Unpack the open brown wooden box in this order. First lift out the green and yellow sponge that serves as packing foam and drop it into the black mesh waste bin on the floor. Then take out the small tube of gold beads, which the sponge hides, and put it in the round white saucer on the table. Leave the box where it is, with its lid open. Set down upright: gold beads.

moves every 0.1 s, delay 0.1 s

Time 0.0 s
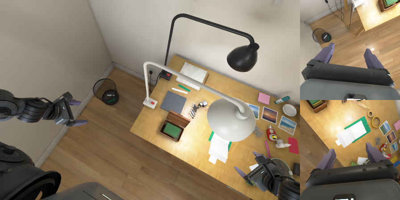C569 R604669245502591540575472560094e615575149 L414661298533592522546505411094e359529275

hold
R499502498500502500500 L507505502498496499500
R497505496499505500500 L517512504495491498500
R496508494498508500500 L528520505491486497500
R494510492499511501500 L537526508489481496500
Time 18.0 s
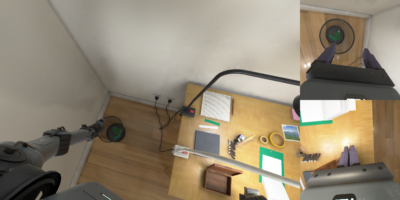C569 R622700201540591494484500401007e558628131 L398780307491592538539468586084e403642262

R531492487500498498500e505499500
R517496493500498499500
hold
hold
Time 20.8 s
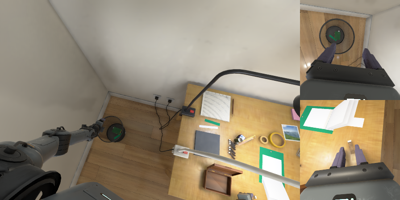C569 R634721196570571509513500401032e586615135 L398780306491592538539468586084e403642262

R506506499500494500500
R505505501500498500497
R503503502
hold
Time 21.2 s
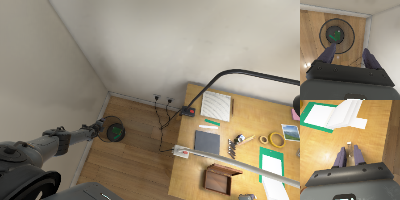C569 R636723196570571513519500402026e587615135 L398780306491592538539468586084e403642262

hold
R500500499500500500474
hold
R500500500
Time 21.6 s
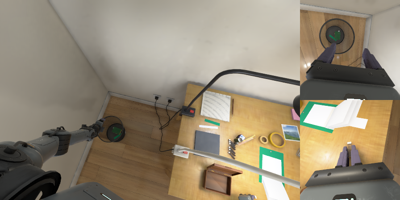C569 R636723196570571513519500402013e587615135 L398780306491592538539468586084e403642262

hold
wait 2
R500489500
R500479500501501501500
R500475500507507504500
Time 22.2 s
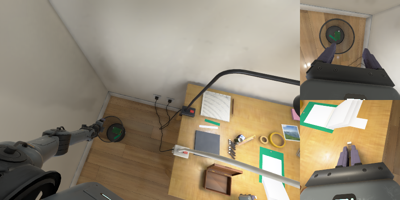C569 R635720196569571513518500402012e589611134 L398780307491592538539468586084e403642262

R498477502514513507500
R497483502517516508500
R497488502518517508500
R496490503517517509500
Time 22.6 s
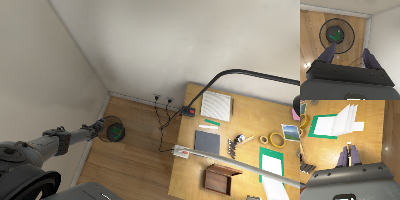C569 R635711197565575515498522402012e589604128 L398780306491592538539468586084e403642262

R496491503516517510500e488496487
R497492502516518510500
R497493501516518509500
R496492502516518509500
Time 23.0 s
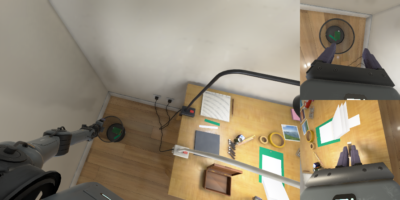C569 R633707198558580518468542415012e584603123 L398780306491592538539468586084e404642262

R496492502515519510500
R497493502514519510500
R497493503514519510500
R496493502514519511500
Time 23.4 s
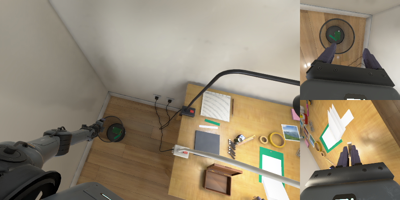C569 R631704199551583521440552439012e575606119 L398780306491592538539468586084e403642262

R496492502513519511500
R497492502513519511500
R497493503512519510500
R497494502510517509500
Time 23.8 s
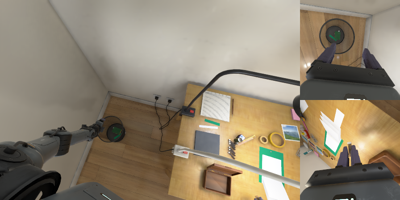C569 R630701200543587524418549471012e567611118 L398780306491592538539468586084e403642262

R498495502507513507500
R499497501504507504500
hold
hold
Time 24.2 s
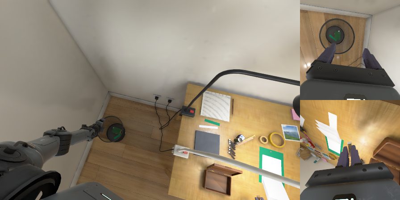C569 R629699200540588525411543489012e564613118 L398780306491592538539468586084e403642262

hold
B499497503
B498490508
B496483514
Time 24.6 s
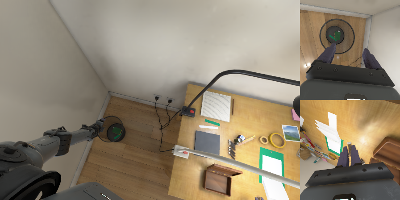C569 R629699201540588525411543489012e564613118 L397780307491592538539468586084e404642262

B494476519
B492470525
B491464530
B490458535
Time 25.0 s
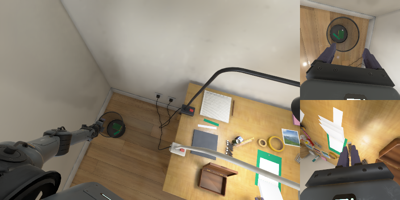C569 R629699200540588525411544489012e564613118 L398780307491592538539468586084e404642262

B489453539
B489448543
B488444547
B487440551
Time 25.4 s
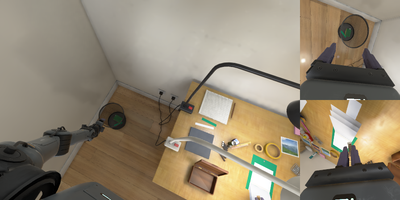C569 R629699200540588525411544489012e564613118 L398780307491592538539468586084e403642262

B486436553
B486433555
B486432557
B485431558
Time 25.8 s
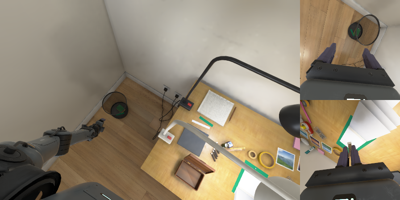C569 R629699200540588525411544489012e564613118 L398780306491592538539468586084e403642262

B485430558
B485430558
B486431557
B486432556
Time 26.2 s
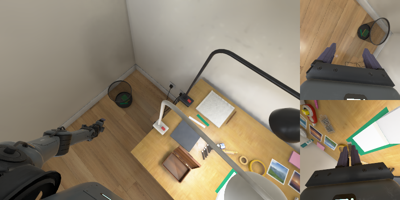C569 R629699200540588525411544489012e564613118 L398780306491592538539468586084e403642262

B486435555
B486437553
B487441549
B488445545
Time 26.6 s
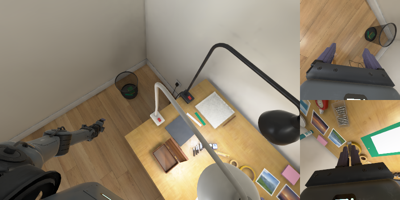C569 R629699200540588525411544488012e564613119 L398780306491592538539468586084e403642262

B489450542
B490455538
B491460533
B492466528
